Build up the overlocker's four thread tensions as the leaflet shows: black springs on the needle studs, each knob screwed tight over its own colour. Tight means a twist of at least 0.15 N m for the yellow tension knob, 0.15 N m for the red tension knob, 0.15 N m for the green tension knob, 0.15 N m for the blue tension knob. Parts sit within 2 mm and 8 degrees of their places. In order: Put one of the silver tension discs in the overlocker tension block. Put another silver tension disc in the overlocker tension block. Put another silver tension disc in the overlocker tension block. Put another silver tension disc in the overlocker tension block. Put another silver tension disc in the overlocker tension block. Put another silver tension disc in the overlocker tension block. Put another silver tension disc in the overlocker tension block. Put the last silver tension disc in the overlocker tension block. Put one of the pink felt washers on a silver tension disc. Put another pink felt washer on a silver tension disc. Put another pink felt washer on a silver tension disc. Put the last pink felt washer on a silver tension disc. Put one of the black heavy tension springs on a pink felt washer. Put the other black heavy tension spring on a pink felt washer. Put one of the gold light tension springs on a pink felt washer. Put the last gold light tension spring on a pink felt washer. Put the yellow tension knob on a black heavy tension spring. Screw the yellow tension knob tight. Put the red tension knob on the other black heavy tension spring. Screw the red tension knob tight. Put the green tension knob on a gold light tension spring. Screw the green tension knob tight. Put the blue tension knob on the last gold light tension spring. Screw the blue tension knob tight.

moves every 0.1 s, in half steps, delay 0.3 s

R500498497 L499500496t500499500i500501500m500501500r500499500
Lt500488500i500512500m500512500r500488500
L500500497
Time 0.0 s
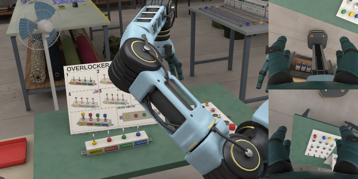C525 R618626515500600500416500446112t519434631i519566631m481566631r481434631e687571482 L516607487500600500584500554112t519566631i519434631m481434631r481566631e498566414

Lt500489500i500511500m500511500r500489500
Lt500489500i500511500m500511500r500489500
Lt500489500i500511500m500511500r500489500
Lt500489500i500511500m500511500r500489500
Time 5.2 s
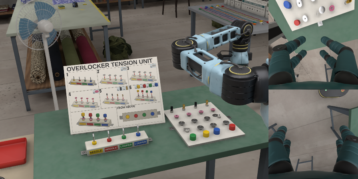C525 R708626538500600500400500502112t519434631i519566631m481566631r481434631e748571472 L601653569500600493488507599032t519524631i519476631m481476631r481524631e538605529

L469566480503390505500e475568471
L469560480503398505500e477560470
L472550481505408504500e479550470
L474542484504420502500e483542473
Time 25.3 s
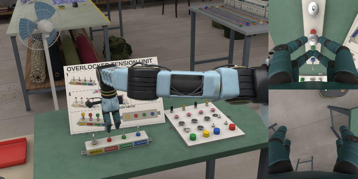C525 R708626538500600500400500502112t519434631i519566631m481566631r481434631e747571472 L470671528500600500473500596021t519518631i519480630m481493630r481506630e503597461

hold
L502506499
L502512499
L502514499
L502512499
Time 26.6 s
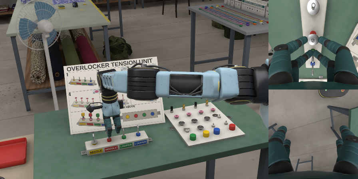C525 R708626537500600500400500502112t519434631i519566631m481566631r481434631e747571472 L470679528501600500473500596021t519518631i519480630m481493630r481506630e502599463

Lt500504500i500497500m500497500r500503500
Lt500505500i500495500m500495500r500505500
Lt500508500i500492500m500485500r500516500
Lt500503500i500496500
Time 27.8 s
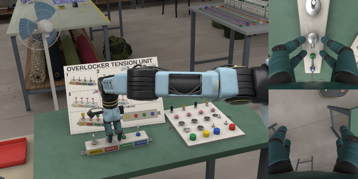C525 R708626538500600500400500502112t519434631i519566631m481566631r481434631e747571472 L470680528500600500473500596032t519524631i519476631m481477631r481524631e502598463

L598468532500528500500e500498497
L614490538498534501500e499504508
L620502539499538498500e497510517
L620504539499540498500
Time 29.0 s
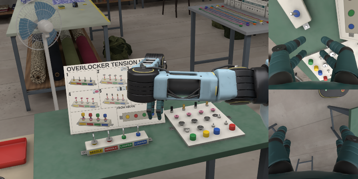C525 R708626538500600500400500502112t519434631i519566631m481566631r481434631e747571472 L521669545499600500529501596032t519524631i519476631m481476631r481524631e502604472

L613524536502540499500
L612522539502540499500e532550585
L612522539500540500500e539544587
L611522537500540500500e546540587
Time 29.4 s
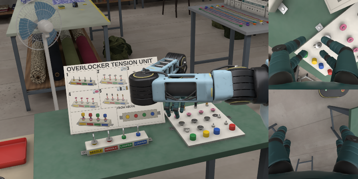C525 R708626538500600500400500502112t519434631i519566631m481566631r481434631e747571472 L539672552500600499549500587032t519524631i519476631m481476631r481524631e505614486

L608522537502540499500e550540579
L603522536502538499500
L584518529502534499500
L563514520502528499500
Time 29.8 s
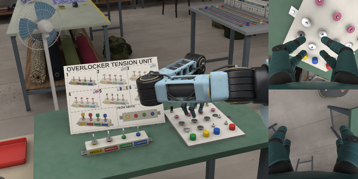C525 R708626538500600500400500502112t519434631i519566631m481566631r481434631e747571472 L561677560500600499571501570032t519524631i519476631m481476631r481524631e512621501

L537506511502518499500
hold
hold
hold
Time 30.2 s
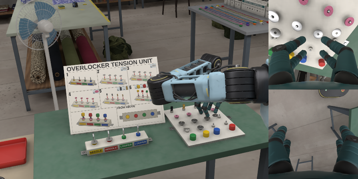C525 R708626538500600500400500502112t519434631i519566631m481566631r481434631e747571472 L573679564500600499582501557032t519524631i519476631m481476631r481524631e520626510

hold
hold
L496500498
hold
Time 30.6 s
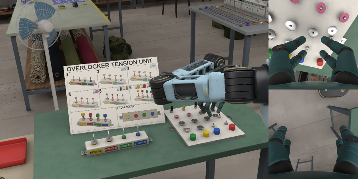C525 R708626537500600500400500502112t519434631i519566631m481566631r481434631e747571472 L574680564500600500583500555032t519524631i519476631m481476631r481524631e520626510

hold
hold
hold
L499514498
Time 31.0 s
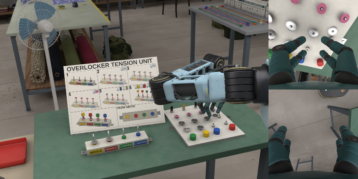C525 R708626538500600500400500502112t519434631i519566631m481566631r481434631e747571472 L574680564500600500583500555032t519524631i519476631m481476631r481524631e520626510

L499528498
L499542498
L499546498t500495500i500504500m500504500r500496500
L500540497
L499526498t500495500i500504500m500504500r500496500
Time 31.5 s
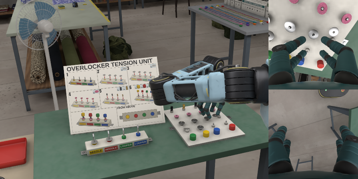C525 R708626538500600500400500502112t519434631i519566631m481566631r481434631e747571472 L574685564500600499583500555032t519524631i519476631m481476631r481524631e520627510

L499514498t500495500i500504500m500504500r500496500
Lt500501500i500499500m500504500r500496500
Lt500501500m500504500r500496500
Lm500504500r500496500
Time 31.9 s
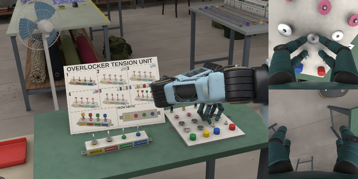C525 R708626538500600500400500502112t519434631i519566631m481566631r481434631e747571472 L574689565500600500583500555024t519519631i519479631m481480631r481519631e521629509

Lm500504500r500496500
Lm500504500r500496500
Lm500504500r500496500
Lm500504500r500496500
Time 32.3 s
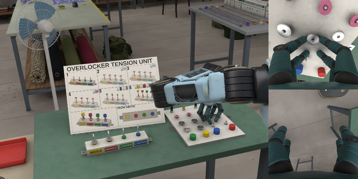C525 R708626538500600500400500502112t519434631i519566631m481566631r481434631e747571472 L574690564500600500583500555025t519520631i519478631m481485631r481515631e521629509

Lm500504500r500496500
Lm500504500r500496500
Lm500504500r500496500
Lm500504500r500496500
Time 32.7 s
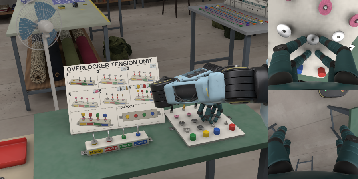C525 R708626538500600500400500502112t519434631i519566631m481566631r481434631e747571472 L574690564500600500583500555025t519520631i519478631m481489631r481510631e521629509

Lt500499500m500499500r500499500
Lt500495499i500506499m500504498r500496498
Li500507498m500505497r500495497
Lm500506498
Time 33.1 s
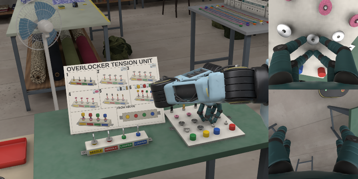C525 R708626538500600500400500502112t519434631i519566631m481566631r481434631e747571472 L574690564500600500583500555025t519520631i519478631m481492631r481507631e521629509

Lt500496499i500506498r500495498
Li500506499
hold
L500496497
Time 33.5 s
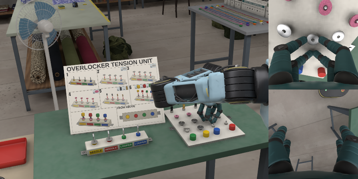C525 R708626538500600500400500502112t519434631i519566631m481566631r481434631e747571472 L574690564500600500583500555021t519518631i519480630m481493630r481506630e521629509

L500480497
L498462497500498500500
L482440491500488500500
L463428485500476500500
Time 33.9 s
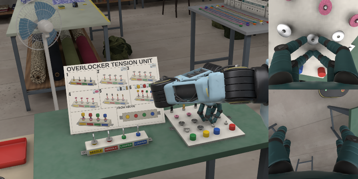C525 R708626538500600500400500502112t519434631i519566631m481566631r481434631e747571472 L574688564500600500583500555021t519518631i519480631m481493630r481506630e521629509

L433436474500462500500
L409456464500452500500
L394472457500446500500
L389476456500444500500
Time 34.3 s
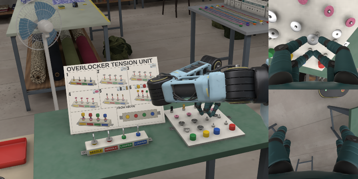C525 R708626538500600500400500502112t519434631i519566631m481566631r481434631e747571472 L566677562500600500573500568021t519518631i519480631m481493630r481506630e516624506

L387476457498442501500
L388478459498442501500
L387478460498442501500
L385478458498444501500
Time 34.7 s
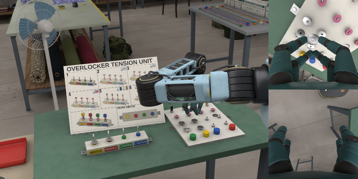C525 R708626537500600500400500502112t519434631i519566631m481566631r481434631e747571472 L549673555500600501550499587021t519518631i519480631m481493630r481506630e507616491

L385478458500444500500
L385482458500444500500
L384488459500444500500
L384492459498444501500
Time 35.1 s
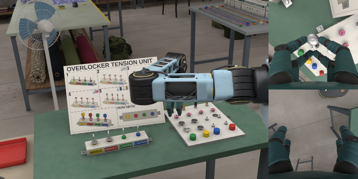C525 R708626538500600500400500502112t519434631i519566631m481566631r481434631e747571472 L529669548500600500517499599021t519518631i519480631m481493630r481506630e502607476

L383496458498452501500
L383500455498460501500
L385504454501476502500e504484463
L393506455e504490471
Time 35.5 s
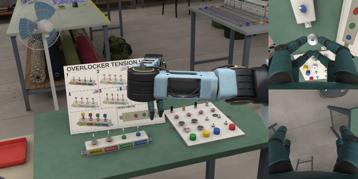C525 R708626538500600500400500502112t519434631i519566631m481566631r481434631e747571472 L505668540501600500481500598021t519518631i519480631m481493630r481506630e502599466

L415510462
L439514472
L467510484498500501500
hold
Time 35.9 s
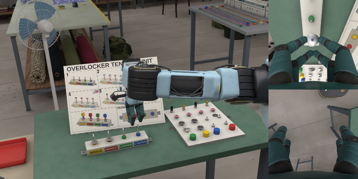C525 R708626537500600500400500502112t519434631i519566631m481566631r481434631e747571472 L488670533501600501473499596021t519518631i519480631m481493630r481506630e503596460

hold
hold
hold
hold
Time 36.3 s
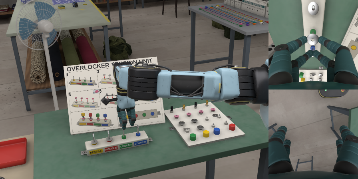C525 R708626538500600500400500502112t519434631i519566631m481566631r481434631e747571472 L484671532500600500473500596021t519518631i519480631m481493630r481506630e503596460

L503498498
L504498499
hold
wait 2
L500506497
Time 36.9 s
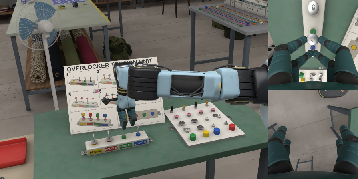C525 R708626538500600500400500502112t519434631i519566631m481566631r481434631e747571472 L485671532500600500473500596021t519518631i519480631m481493630r481506630e503596460

L502512499
L502514499
L502512499
L500512497
L500514497
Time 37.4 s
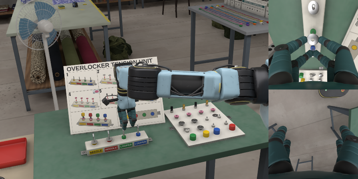C525 R708626537500600500400500502112t519434631i519566631m481566631r481434631e747571472 L485672532500600500473500596021t519518631i519480631m481493630r481506630e503597460

L500524497
L500532497
L502540499
L502540499t500498499i500505498m500504498r500496498
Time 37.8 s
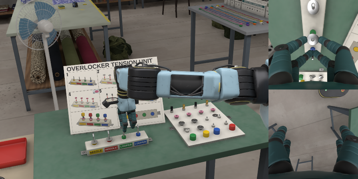C525 R708626537500600500400500502112t519434631i519566631m481566631r481434631e747571472 L485675532500600500473500596021t519518631i519480631m481493630r481506630e503597461

L502530499t500499500i500502500m500501500r500499500
L500518497t500501500i500499500m500499500r500501500
Lt500503500i500496500m500497500r500503500
Lt500505500i500495500m500495500r500505500
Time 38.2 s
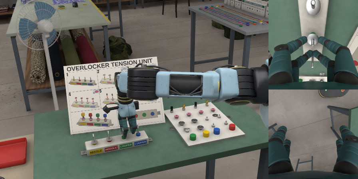C525 R708626538500600500400500502112t519434631i519566631m481566631r481434631e747571472 L485682532500600500473500596022t519518631i519480631m481493630r481506630e502599463

Lt500508500i500492500m500485500r500515500
Lt500504500i500497500m500486500r500515500
Lt500501500i500501500m500489500r500512500
L502496499m500494500
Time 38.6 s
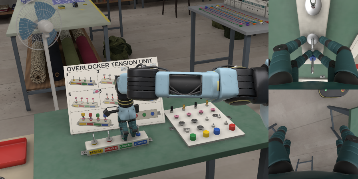C525 R708626537500600500400500502112t519434631i519566631m481566631r481434631e747571472 L485683532500600500473500596032t519523631i519475631m481488631r481512631e502599463

L502482499
L502466499
L500438497
L506418498
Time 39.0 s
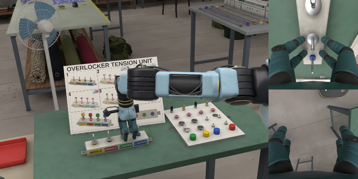C525 R708626538500600500400500502112t519434631i519566631m481566631r481434631e747571472 L485683532500600500473500596033t519525631i519475631m481477631r481523631e502599463

L528418509
L556434522
L583462535500498500500
L599486543500494500500
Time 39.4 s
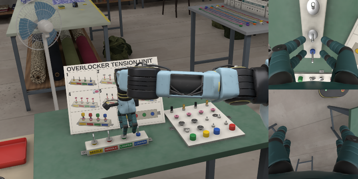C525 R708626537500600500400500502112t519434631i519566631m481566631r481434631e747571472 L486671532500600500473500596032t519524631i519476631m481476631r481524631e503596460

L606502548499490498500
L608508547499488498500
L608510547502486499500
L608512547502486499500
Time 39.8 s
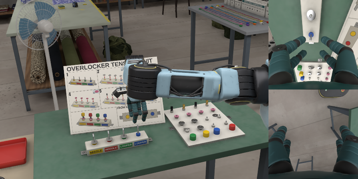C525 R708626538500600500400500502112t519434631i519566631m481566631r481434631e747571472 L502666540499600500470500595032t519524631i519476631m481476631r481524631e502598464

L608516547502486499500
L607520545500486500500
L605524546500486500500
L605526546502486499500e523548582
